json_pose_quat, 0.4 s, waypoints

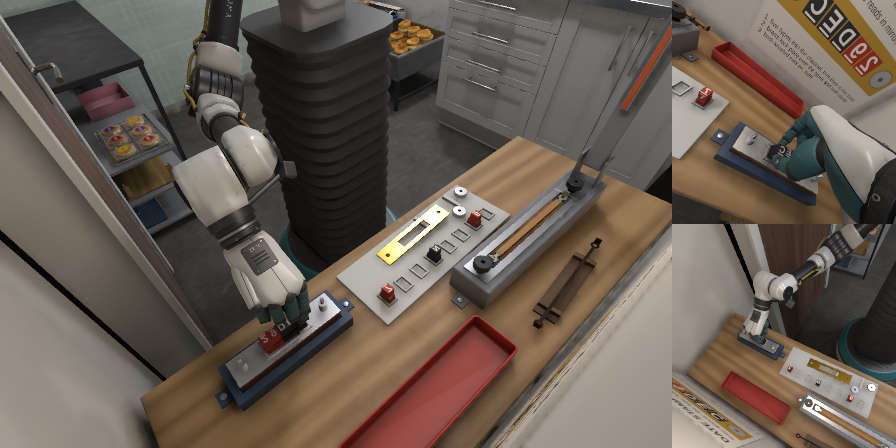R 576 -500 75, 13 0 -99, 99 0 13, 4, tips 16 33 124, 16 58 125, 7 45 63, -10 43 56, -22 42 51. Base. Camera 848 -593 551, -57 38 -73, 62 78 -8
{"arm": {"position": [0.576, -0.500, 0.075], "rotation": [0.048, 0.704, 0.707, 0.046], "gripper": 0.004, "thumb": [0.016, 0.033, 0.124], "index": [0.016, 0.058, 0.125], "middle": [0.007, 0.045, 0.063], "ring": [-0.010, 0.043, 0.056], "little": [-0.022, 0.042, 0.051]}, "base": [0.000, 0.000, 0.000]}

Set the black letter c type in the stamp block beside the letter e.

{"arm": {"position": [0.581, -0.500, 0.072], "rotation": [0.001, 0.703, 0.711, -0.004], "gripper": 0.000, "thumb": [0.016, 0.046, 0.119], "index": [0.018, 0.044, 0.120], "little": [-0.021, 0.041, 0.051]}}
